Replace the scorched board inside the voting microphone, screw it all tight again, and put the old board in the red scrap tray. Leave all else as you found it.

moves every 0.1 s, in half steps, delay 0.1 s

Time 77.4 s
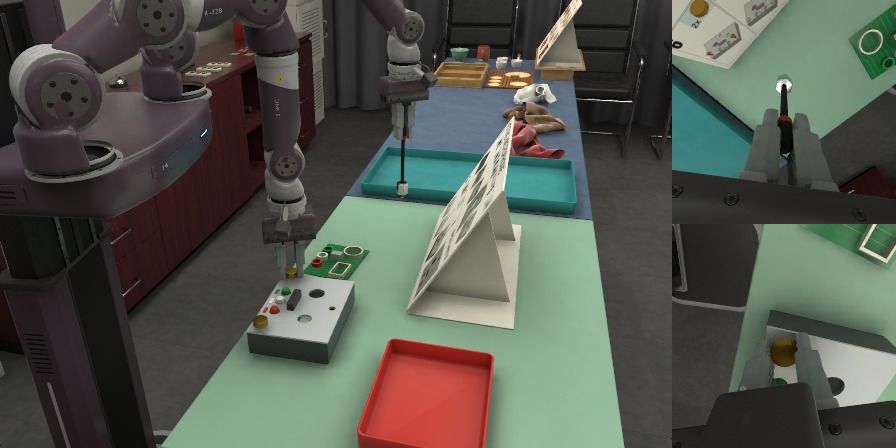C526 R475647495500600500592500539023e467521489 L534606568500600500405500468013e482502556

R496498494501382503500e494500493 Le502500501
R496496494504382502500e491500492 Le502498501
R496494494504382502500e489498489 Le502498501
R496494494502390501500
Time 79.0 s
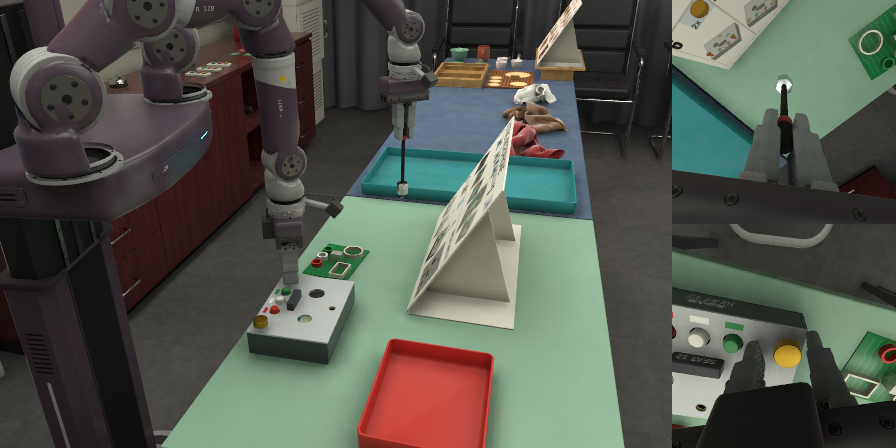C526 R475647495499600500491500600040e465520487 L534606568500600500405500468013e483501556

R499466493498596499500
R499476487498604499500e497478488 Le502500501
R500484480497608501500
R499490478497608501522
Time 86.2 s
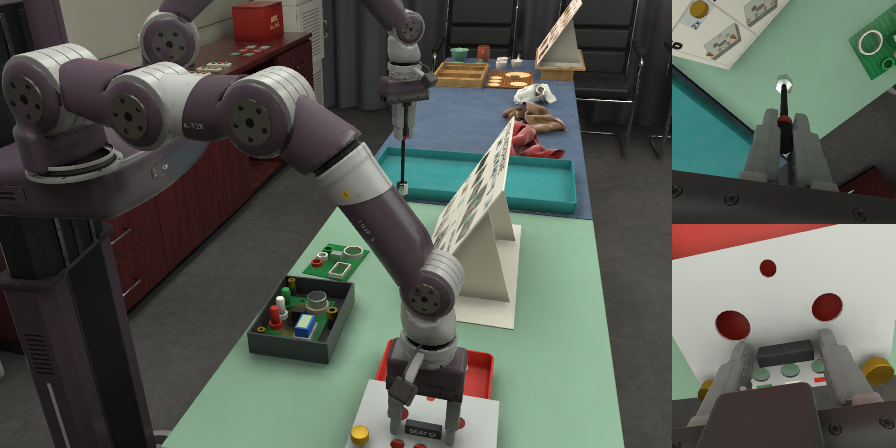C526 R526650399500600500596500473062e479542418 L534606567500600500405500468013e482502556

R479448528500518500462
R466462551500532500500
R453482571499546502500
R445494585499554502500
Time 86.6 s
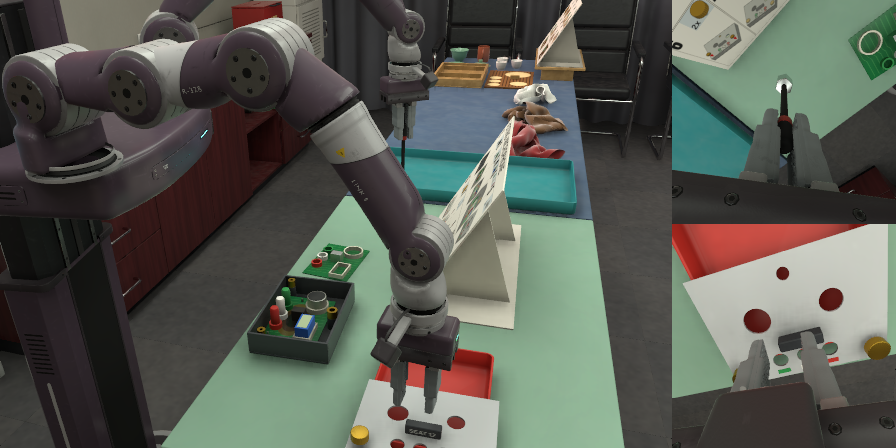C526 R521641407500600500590500456024e479527422 L534606567500600500405500468013e482502556

R440498590500558500500
R440498590502558501500
R440498590502558501500
R440498590500558500500
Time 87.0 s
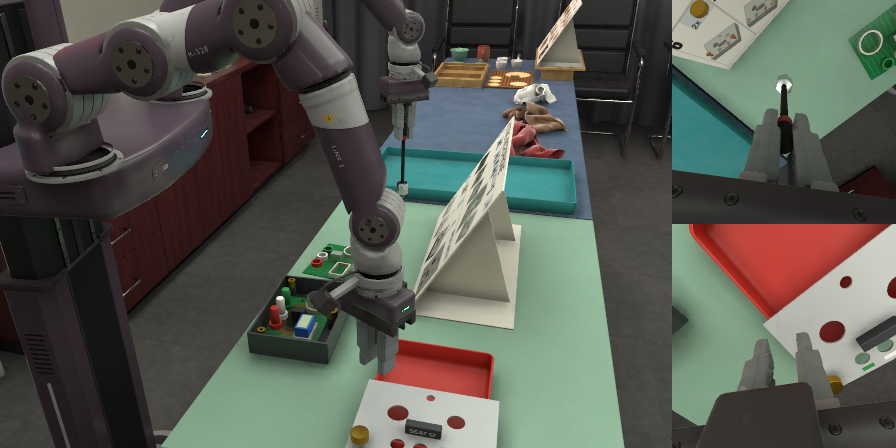C526 R509641426500600500564500423024e480519433 L534606568500600500405500468013e482502556

R440498590499558502500
R440498590501558503500
R439500589502558501500
R439500587500558500500
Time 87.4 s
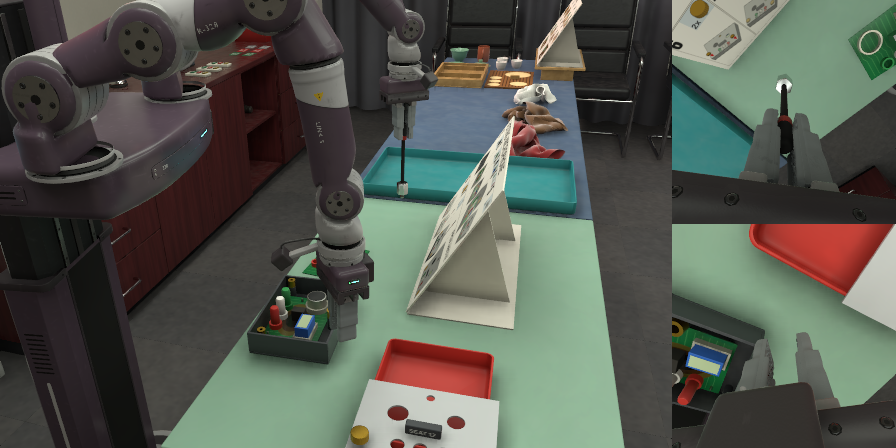C526 R497640445500600499525499403024e480515447 L534606568500600500405500468013e482502556

R443498584500558500500
R443504583500552500500
R445514579500542500500
R458520569500530500500
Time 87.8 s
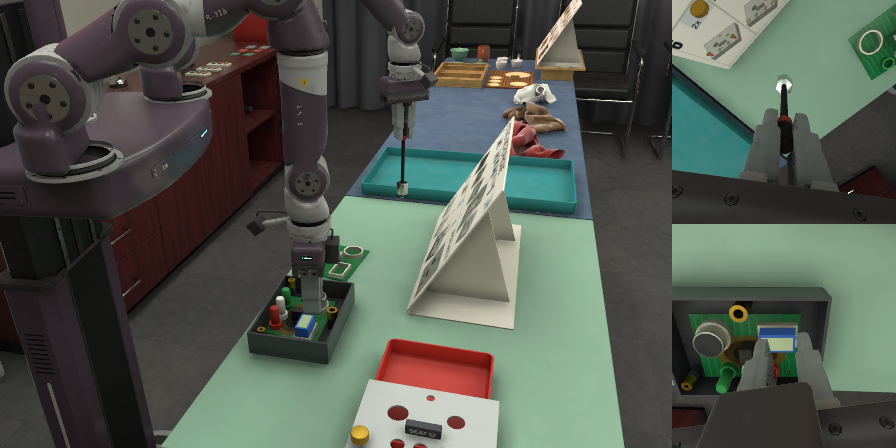C526 R484641463500600499486499401024e478515464 L534606568500600500405500468013e482502556

R469522552502516501500
R479518530502506501500
R489510511
hold
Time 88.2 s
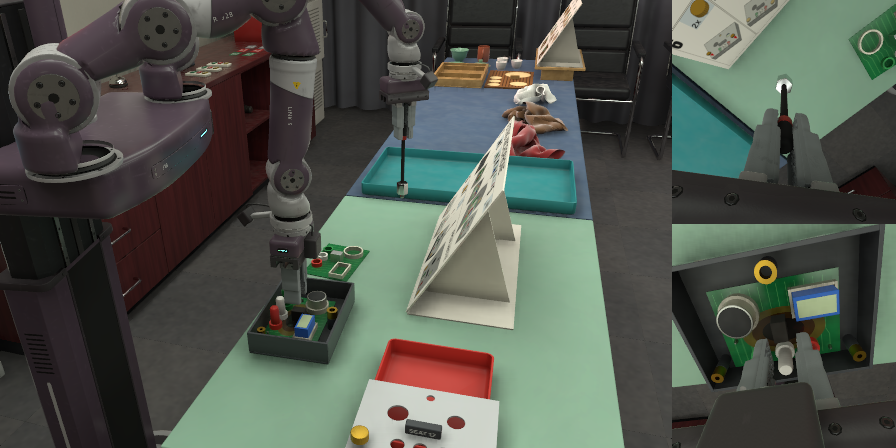C526 R478645473500600499475499403024e477518472 L534606568500600500405500468013e482502556

hold
hold
hold
hold
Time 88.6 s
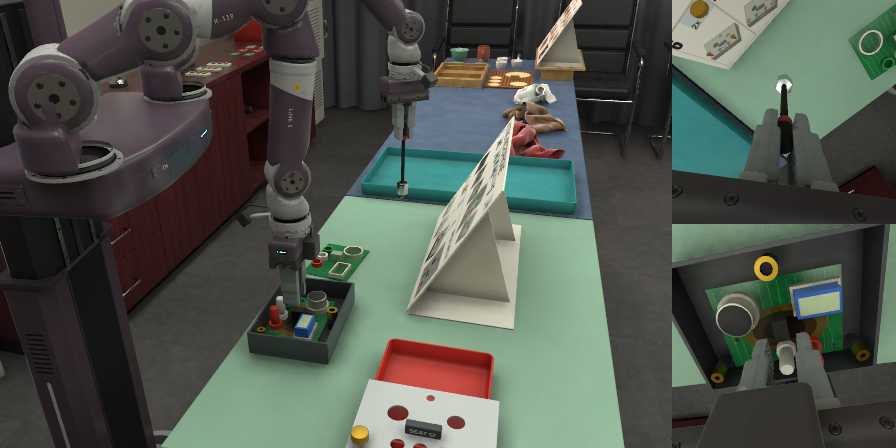C526 R478646473500600500475500403024e477518472 L534606568500600500405500468013e482502556

R500498500
hold
hold
hold
R498516499
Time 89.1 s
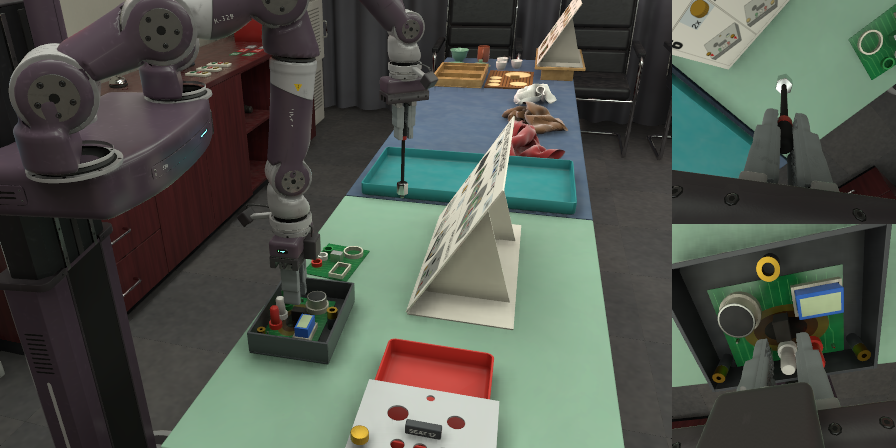C526 R479646473500600500475500403024e477518472 L534606568500600500405500468013e482502556

R497534501
R497540501501502498500
R498534499
R498520499501500498500
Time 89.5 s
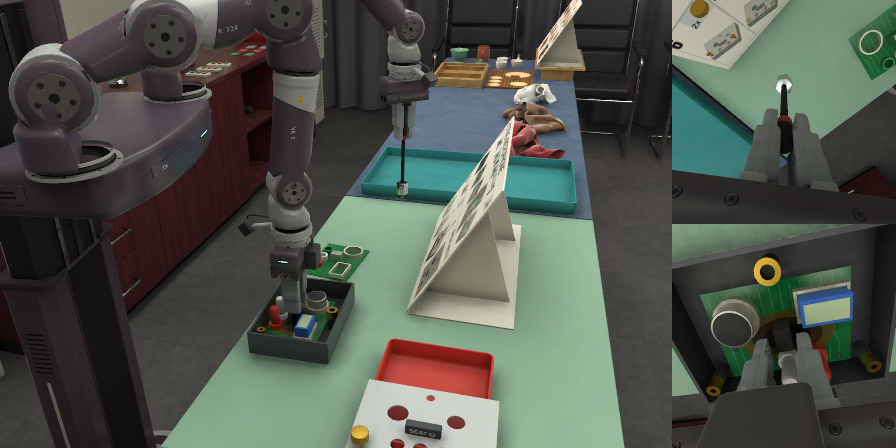C526 R478653474500600500474500403024e479526473 L534606568500600500405500468013e482502556

R498506499
hold
hold
R498498499500500500476
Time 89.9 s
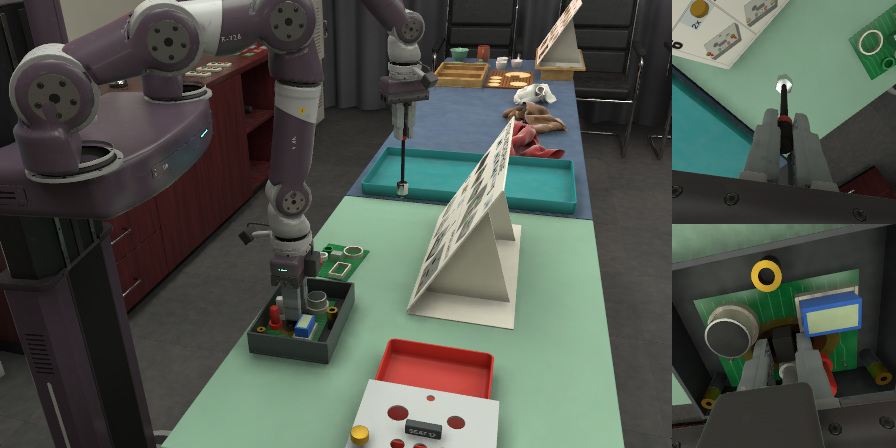C526 R478654474501600500475500403024e479527474 L534606568500600500405500468013e482502556

hold
hold
hold
R499494497
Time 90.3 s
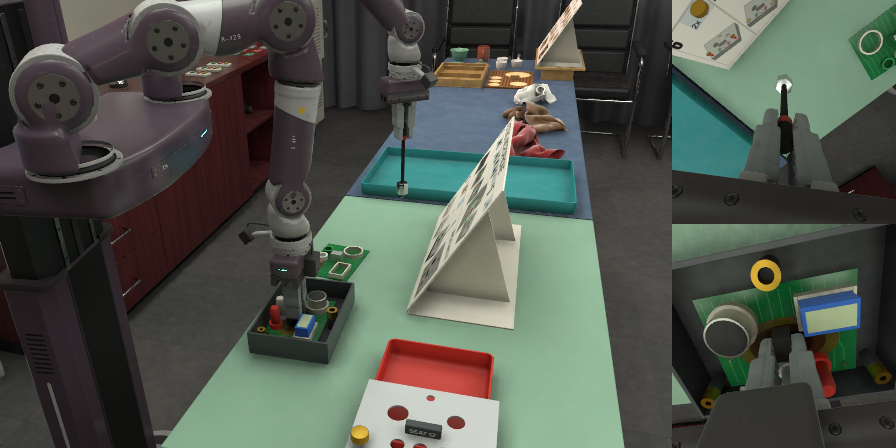C526 R478654474501600500475500403015e479527474 L534606568500600500405500468013e482502556

R499476497
R497454497
R496434494
R493428482
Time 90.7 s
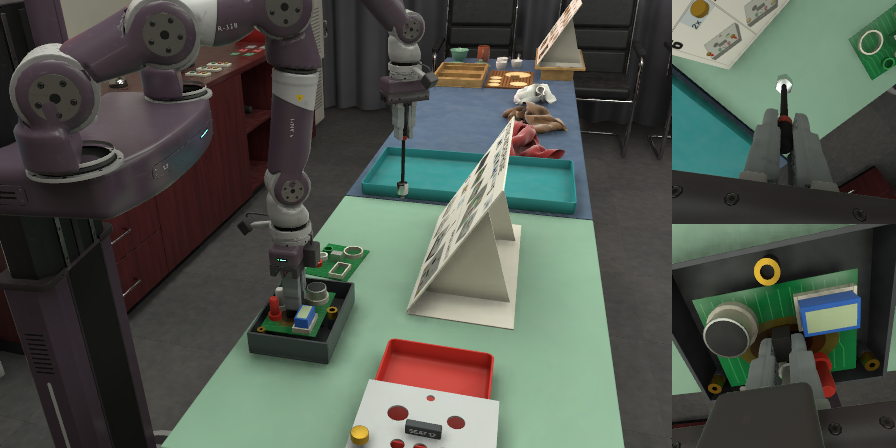C526 R478646473501600500475500403015e477518472 L534606568500600500405500468013e482502556

R481448453
R472478423500502500500
R467494404
R464498396499502502500
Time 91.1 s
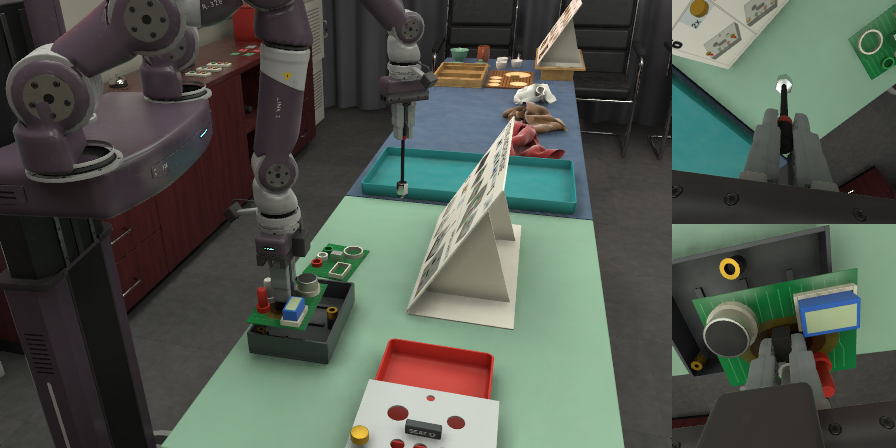C526 R474639459501600501474501404015e477512458 L534606568500600500405500468013e482502556

R461500392
R460502394497502501500
R465508407
R471520425
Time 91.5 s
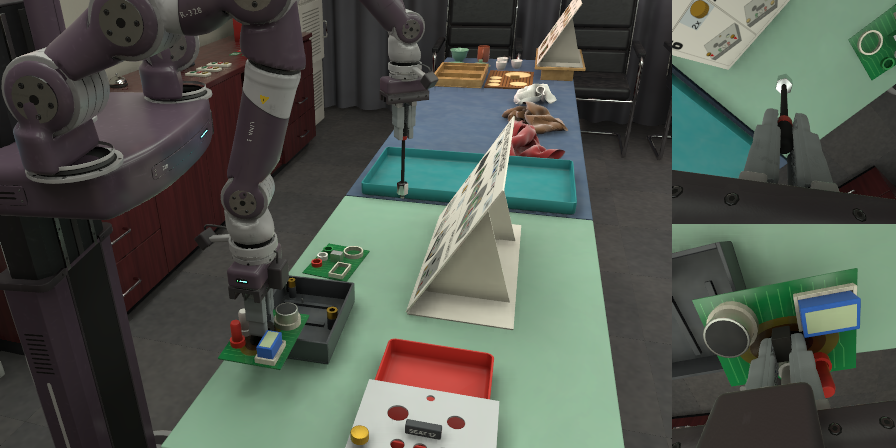C526 R466640437500600501473501404015e476514434 L534606568500600500405500468013e482502556

R483542454
R493560482
R497564497500500500500
R498556499
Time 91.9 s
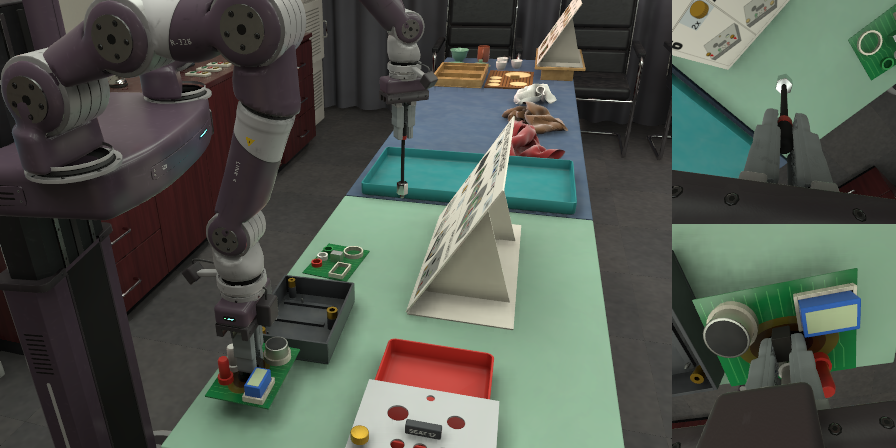C526 R464652431499600500472500404015e478526426 L534606567500600500405500468013e482502556

R498540499
R496524500
R496510500
hold
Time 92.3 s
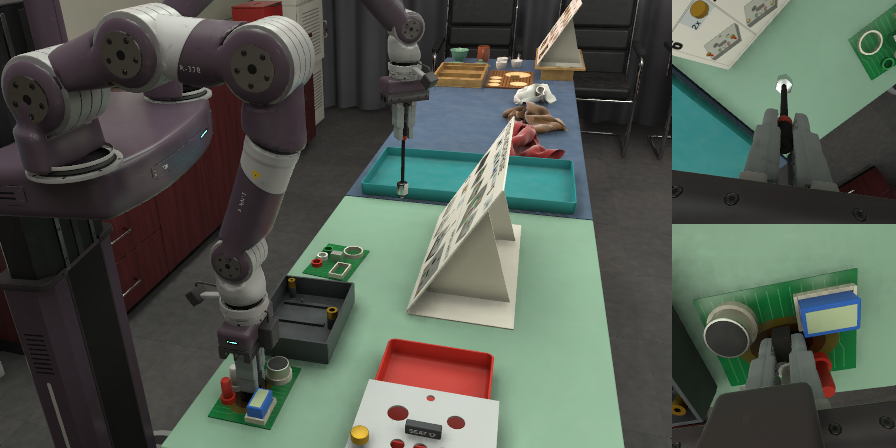C526 R464658431500600500472500404015e479533425 L534606567500600500405500468013e482502556

hold
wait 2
R498500499500500500510
R498500499500500500509
hold
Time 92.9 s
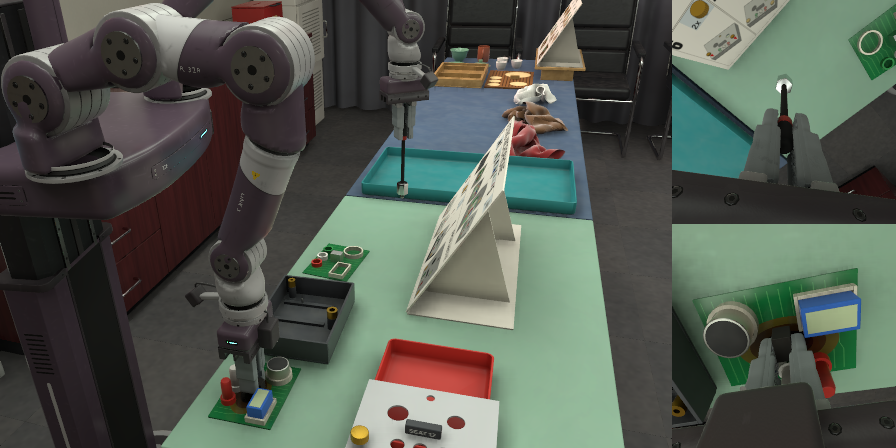C526 R464658431500600500472500404025e479533425 L534606568500600500405500468013e482502556

hold
R498486499
R498464499
R500442504
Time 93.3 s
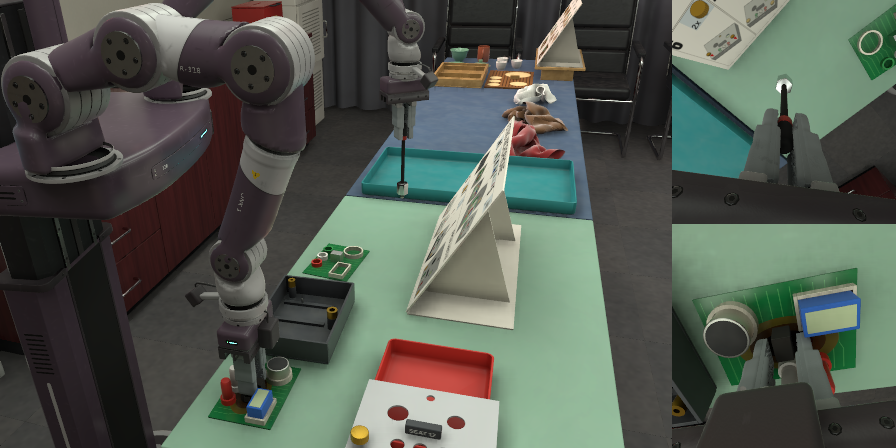C526 R464656430500600500472500404024e479529425 L534606567500600500405500468013e482502556

R502424512
R506430531499502502500
R516454559
R524476582502504501510
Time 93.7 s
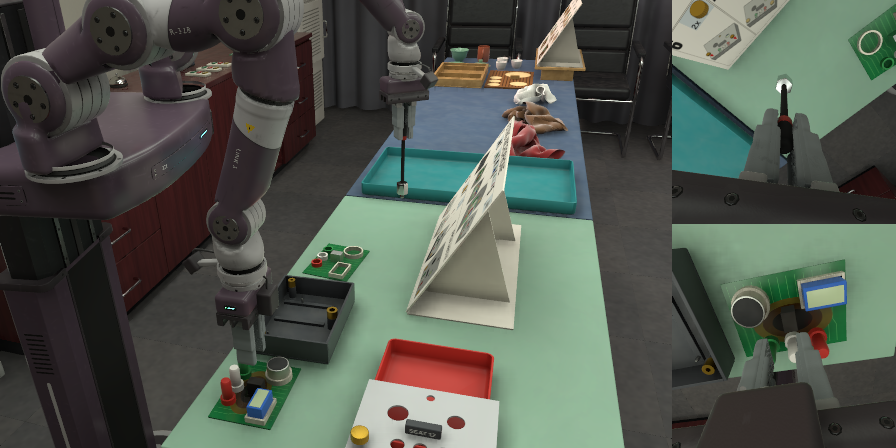C526 R466642435500600499472499404024e477515435 L534606567500600500405500468013e482502556

R529490595
R530498599500504500500
R529500601
R529500601502504501500
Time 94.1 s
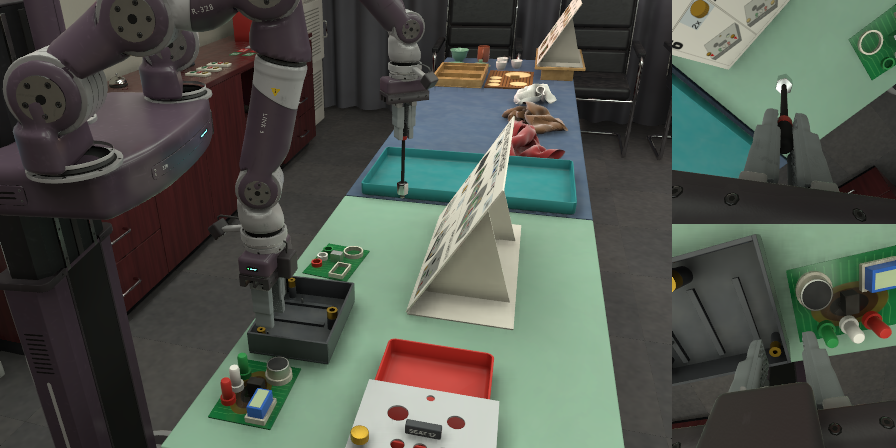C526 R472640456500600499469499405034e477513460 L534606568500600500405500468013e482502556

R530500599
R530500598501502498500
R530498598501504498500
R530498599
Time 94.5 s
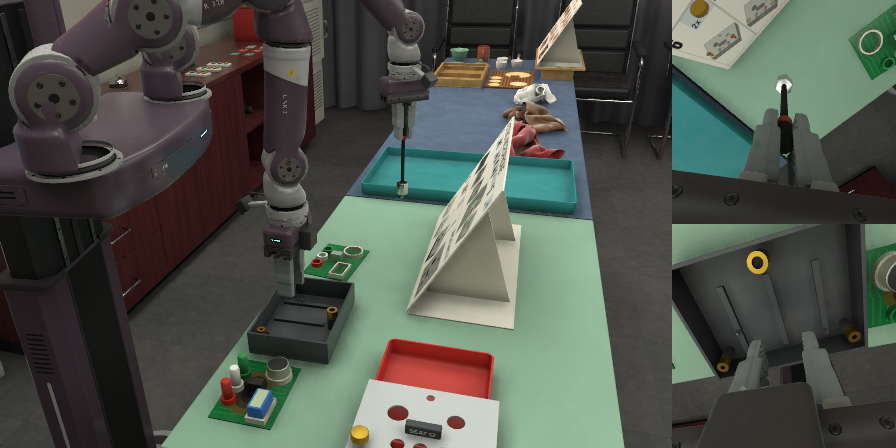C526 R479640478500600499467499406034e472513477 L534606568500600500405500468013e482502556

R533498601501504498500
R533498603
R531498602503504499500
R529500601
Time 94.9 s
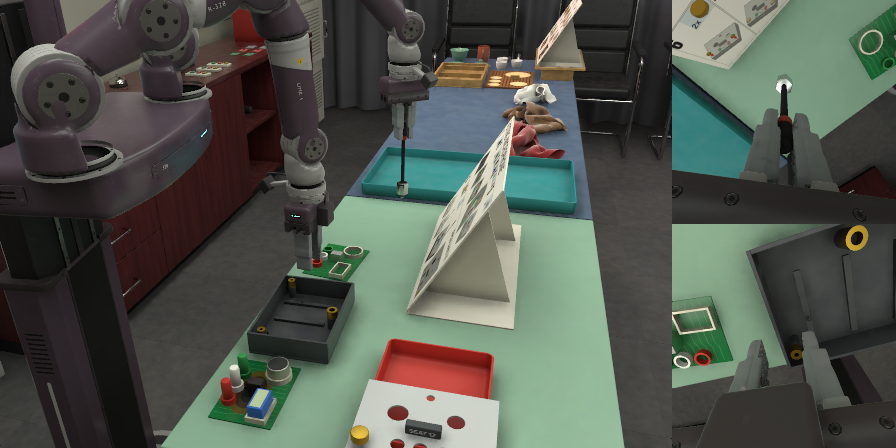C526 R486640500500600499464499407034e468517490 L534606568500600500405500468013e482502556

R529502601502504501500
R529512597
R526528587501502498500
R521538569
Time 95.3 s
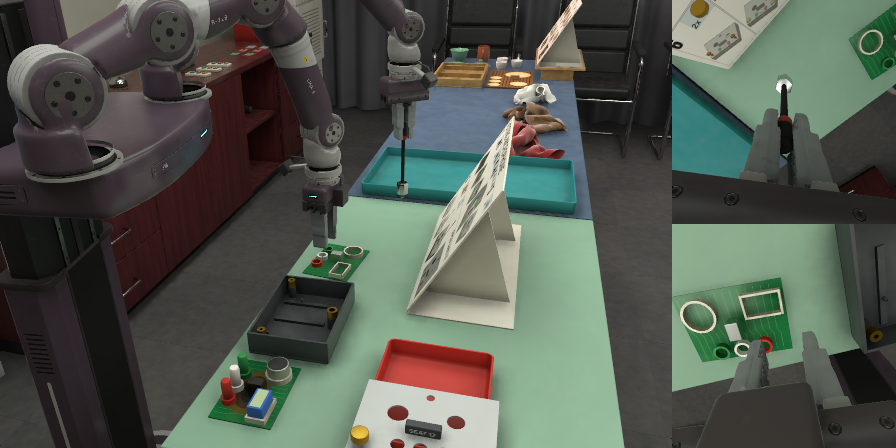C526 R492642521499600499462499407034e465527499 L534606568500600500405500468013e482502556

R514538549
R508530527
R502514512
hold
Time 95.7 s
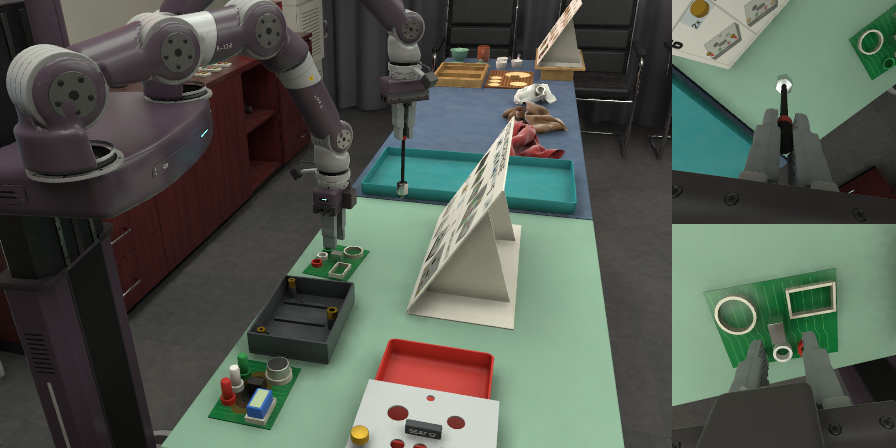C526 R495650530499600499462499408034e465536502 L534606568500600500405500468013e482502556

hold
hold
R497514501503502499500
R496530505503504499500
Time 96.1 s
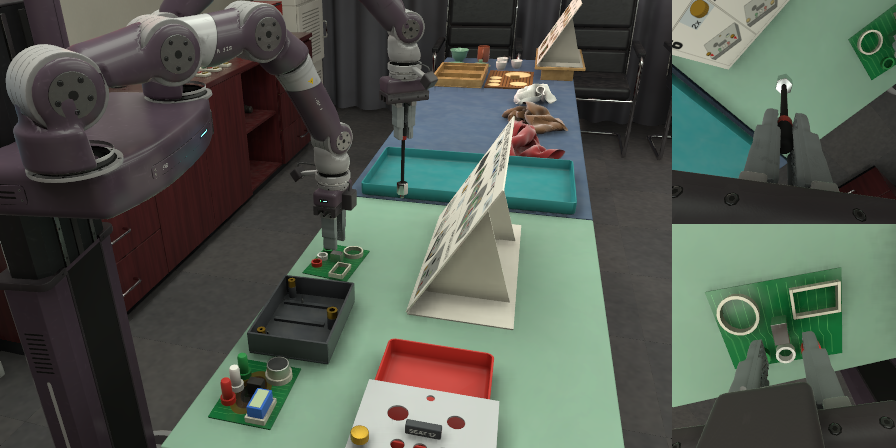C526 R495650531500600500462500408034e465537502 L534606568500600500405500468013e482502556

R496536505
R497532501
R498520499
hold
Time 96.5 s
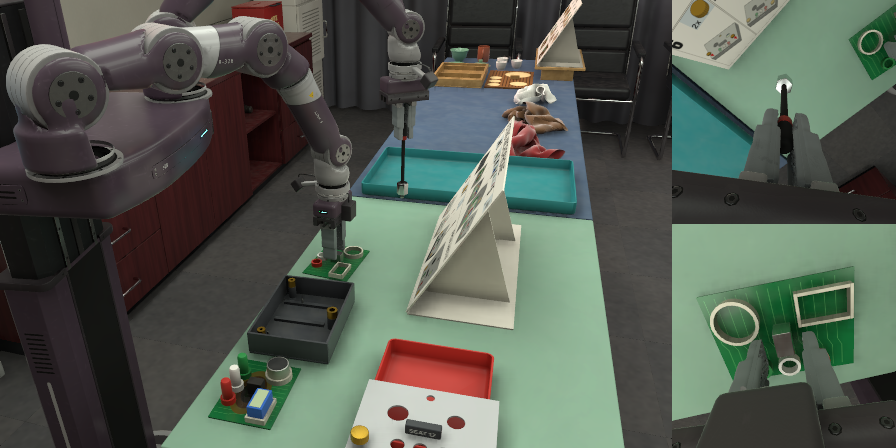C526 R494658532500600501460500408034e465544503 L534606568500600500405500468013e482502556

hold
R499498497500500500466
hold
hold
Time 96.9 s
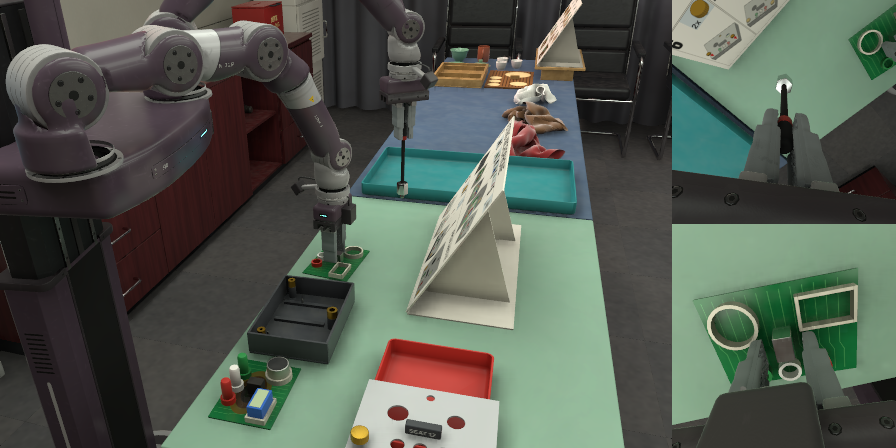C526 R495658531500600501460500408015e465544503 L534606568500600500405500468013e482502556

hold
R498494499
R498478499
R496458498
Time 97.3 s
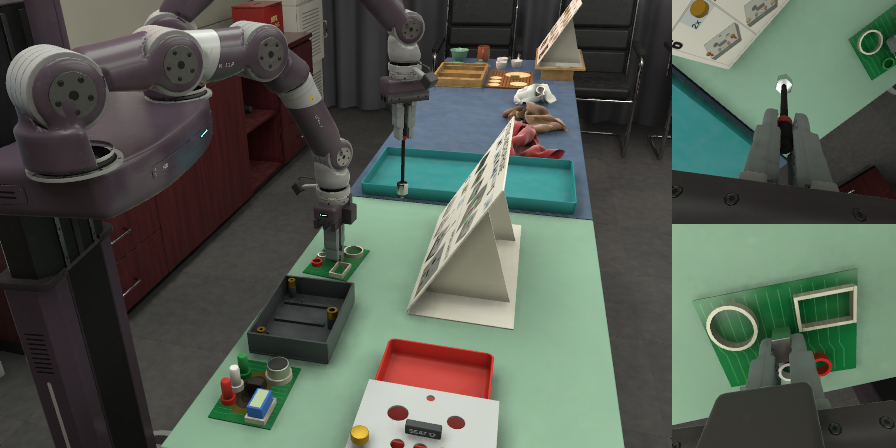C526 R495656532500600501460501408015e465542503 L534606568500600500405500468013e482502556

R496432498
R498416495
R493424482
R488446462500498500500
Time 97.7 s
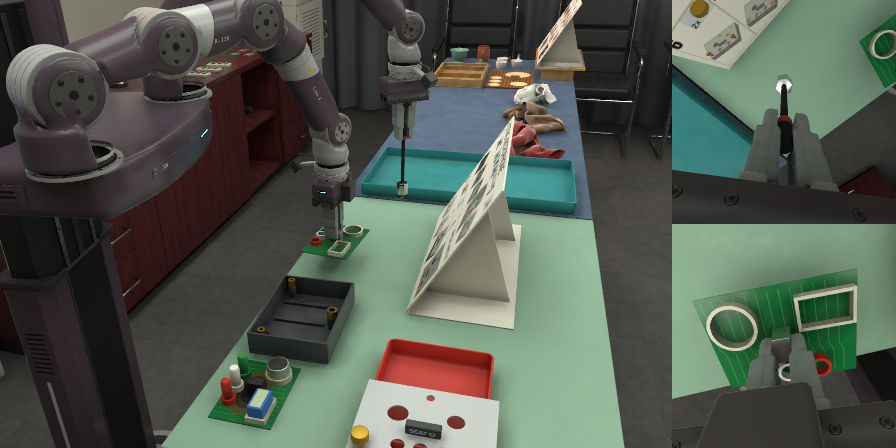C526 R494641530500600501460501408015e464527501 L534606568500600500405500468013e482502556

R480472435500494500500
R474490413497494501500
R470500402497494501500
R468502400500492500500
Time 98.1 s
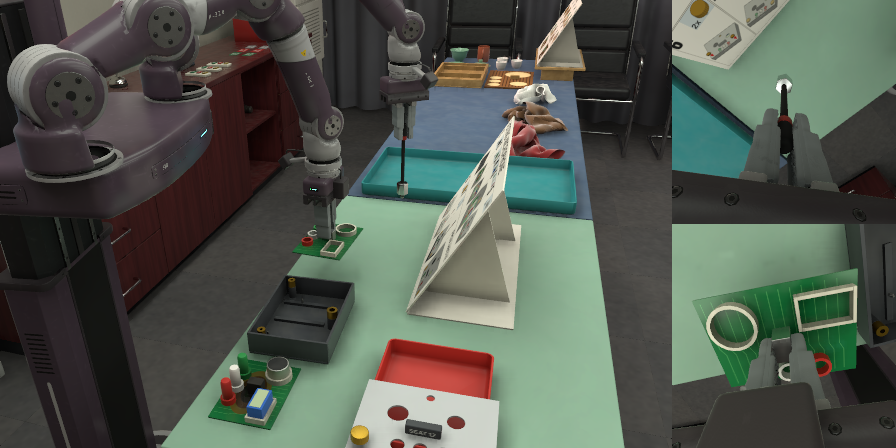C526 R490638514501600501464501407015e465518494 L534606568500600500405500468013e482502556

R467500399500492500500
R467500399497492501500
R468500400497492501500
R470500401498494499500
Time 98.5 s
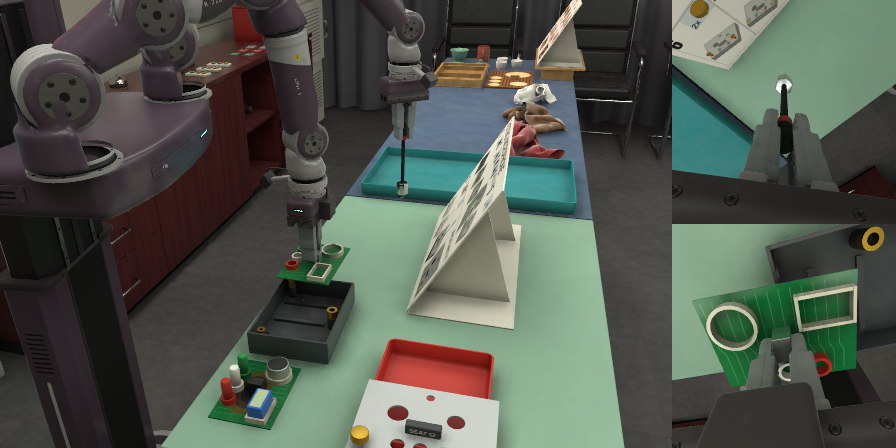C526 R484639492501600501470501405015e469513483 L534606568500600500405500468013e482502556

R471504405498494499500
R473510415500494500500
R483520443500496500500
R490526472
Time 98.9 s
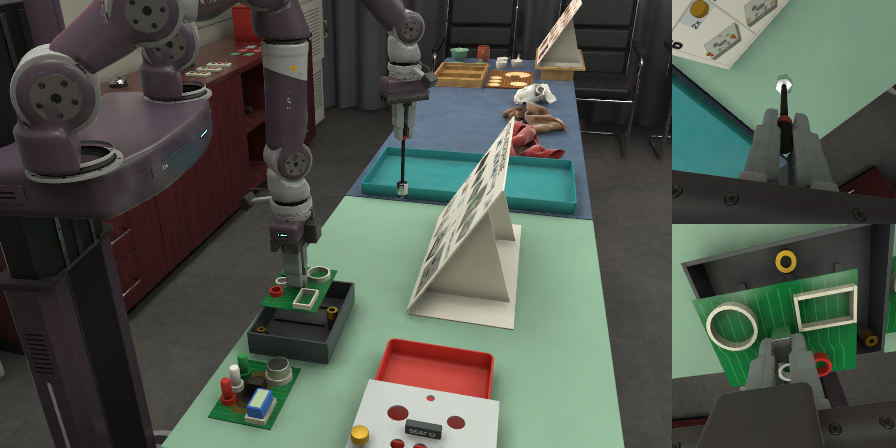C526 R479641475501600501474501404015e473514472 L534606568500600500405500468013e482502556

R496518490
hold
R496500498500498500500
R496498498
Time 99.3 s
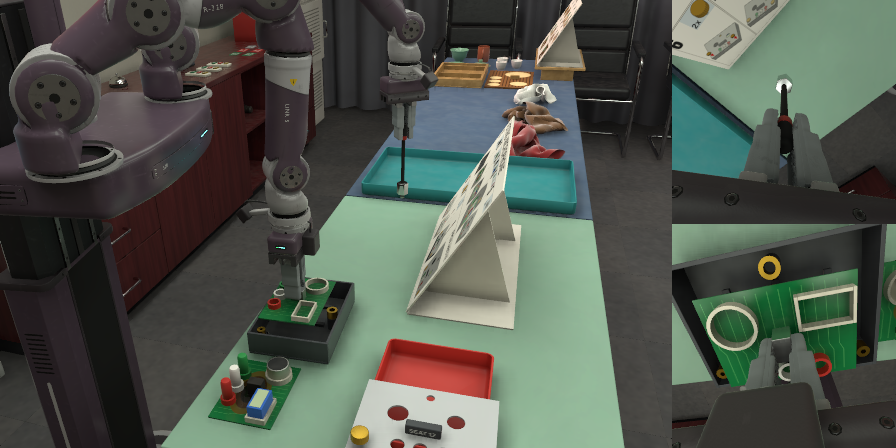C526 R478644474501600500474501403015e474516472 L534606568500600500405500468013e482502556

R496498498500500500500
hold
hold
R501504498
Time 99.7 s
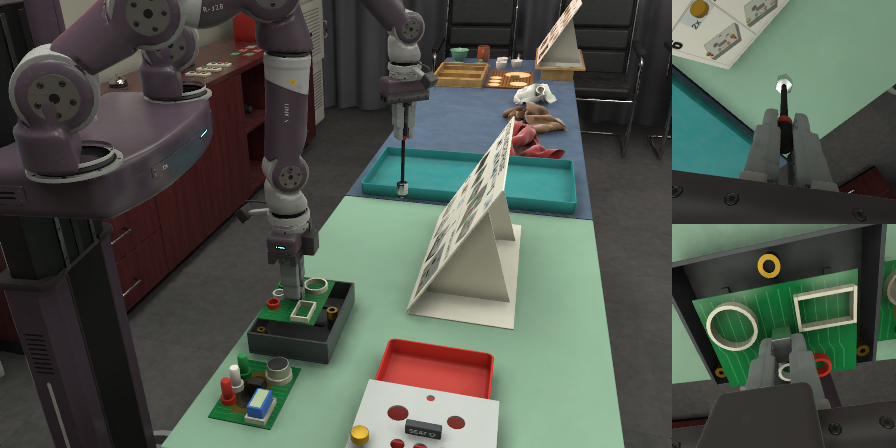C526 R478644474501600500474501403015e474516472 L534606568500600500405500468013e482502556

R501512498
R499522497499500502500
R498530499
R498534499
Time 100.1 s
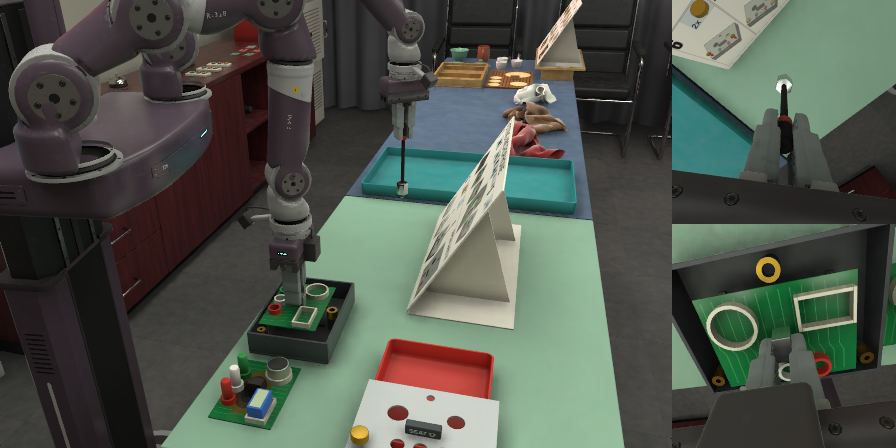C526 R479649474500600500474500403015e476521472 L534606568500600500405500468013e482502556

R498530499
R498524499
R498516499
R499506497501500498500
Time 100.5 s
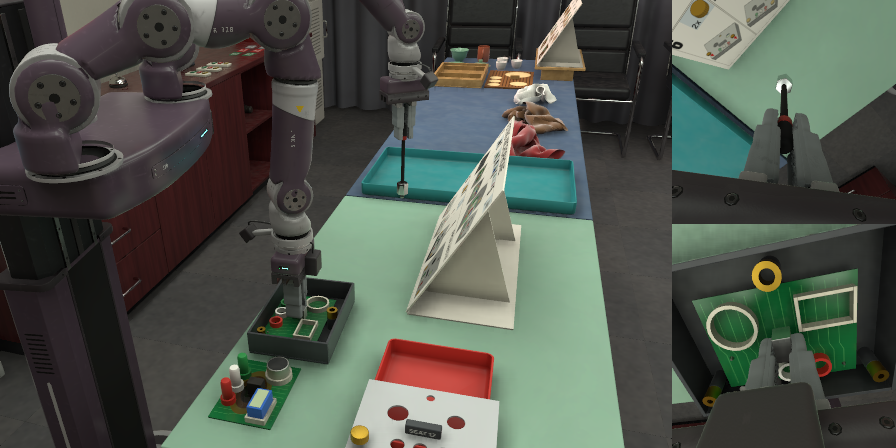C526 R479654474500600500475500403015e477527473 L534606568500600500405500468013e482502556

hold
R498500499
hold
R498500499500500500515
hold
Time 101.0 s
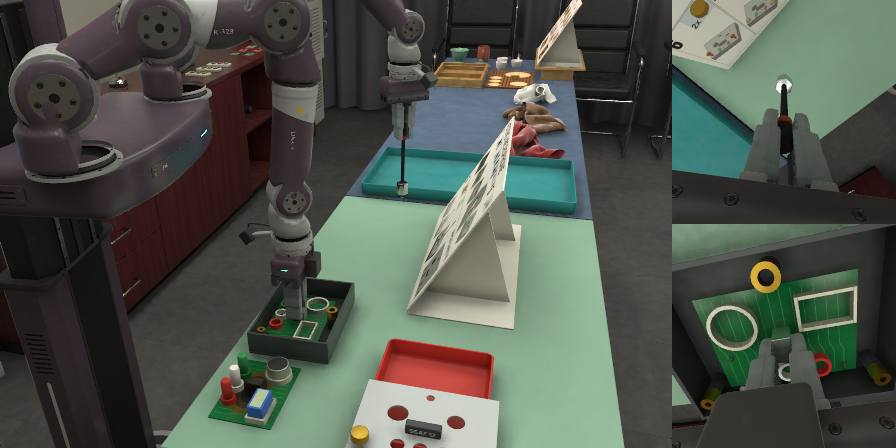C526 R479655474500600500475500403018e477527473 L534606568500600500405500468013e482502556

hold
hold
R499496497
R499480497
R497460497500498500500
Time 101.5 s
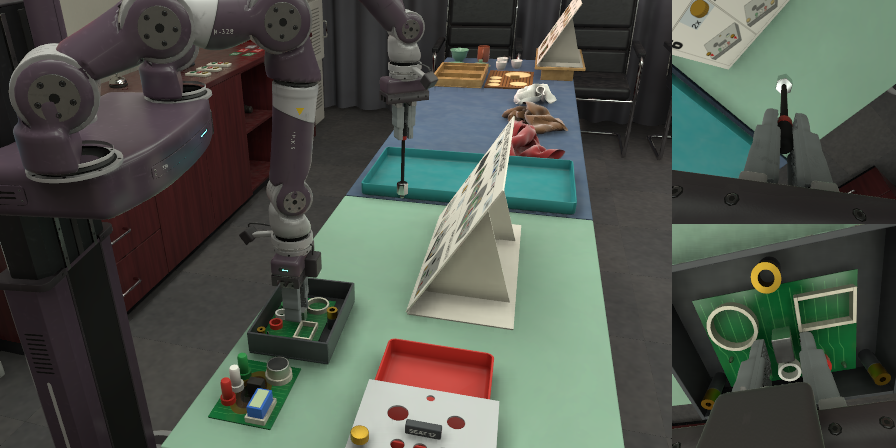C526 R479653474500600500475500403030e477526473 L534606568500600500405500468013e482502556

R495442487500482500500
R493436475500462500500
R492452457500434500500
R490476441500412500518
